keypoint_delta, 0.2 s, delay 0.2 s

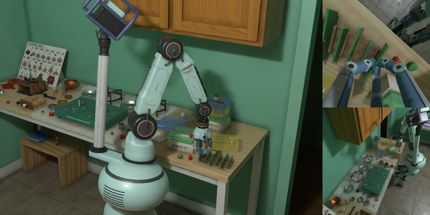R 209 1071 1840, 1 100 0, -91 1 42, 0, tips 0 -10 146, 6 4 146, -6 4 145. Base. Camera 1116, 0 41 91, 100 0 0

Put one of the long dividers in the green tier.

R477423538497500489500500509t500516491i483489487m516489488
